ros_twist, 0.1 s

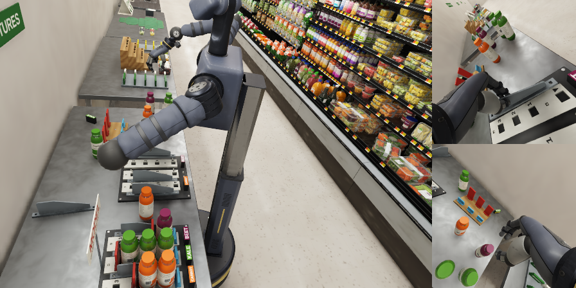R 369 -432 319, 0 0 -100, 91 42 0, 32, tips 15 23 124, 24 70 126, 6 70 125, -10 40 66, -22 40 59. L 300 -16 90, 0 0 -100, -25 97 0, 0, tips 15 -40 124, 24 -53 126, 6 -54 126, -10 -43 56, -22 -41 51. Base. Camera 57 1015 921, -5 -81 -59, -99 -5 16

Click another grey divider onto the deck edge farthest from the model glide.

right_twist: {linear: {x: 0.000, y: 0.000, z: 0.000}, angular: {x: 0.00, y: 0.00, z: 0.00}}
right_gripper: {position: 0.032}
right_thumb: {thumb_x: 0.000, thumb_y: 0.000, thumb_z: 0.000}
right_index: {index_x: 0.000, index_y: 0.000, index_z: 0.000}
right_middle: {middle_x: 0.000, middle_y: 0.000, middle_z: 0.000}
right_ring: {ring_x: 0.000, ring_y: 0.000, ring_z: 0.000}
right_little: {little_x: 0.000, little_y: 0.000, little_z: 0.000}
left_twist: {linear: {x: 0.003, y: -0.006, z: -0.007}, angular: {x: -0.04, y: -0.02, z: 0.04}}
left_gripper: {position: 0.000}
left_thumb: {thumb_x: 0.000, thumb_y: 0.000, thumb_z: 0.000}
left_index: {index_x: 0.000, index_y: 0.000, index_z: 0.000}
left_middle: {middle_x: 0.000, middle_y: 0.000, middle_z: 0.000}
left_ring: {ring_x: 0.000, ring_y: 0.000, ring_z: 0.000}
left_little: {little_x: 0.000, little_y: 0.000, little_z: 0.000}
cmd_vel: {linear: {x: 0.000, y: 0.000}, angular: {z: 0.00}}
